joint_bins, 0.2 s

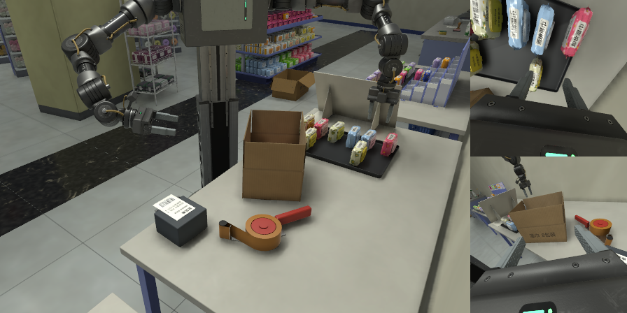R joints 42 57 -64 80 -32 50 35, 524 -282 1048, 18 96 -21, 98 -18 0, 99. L joints 90 61 -124 80 -54 5 -117, 483 551 968, 3 -1 -100, 75 66 1, 59. Torso joints 913. Base. Camera 1537 -342 1494, -84 23 -49, 26 97 0

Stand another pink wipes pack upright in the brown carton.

128 128 128 128 128 128 128 228 113 126 124 89 137 150 97 138 127 128 128 128
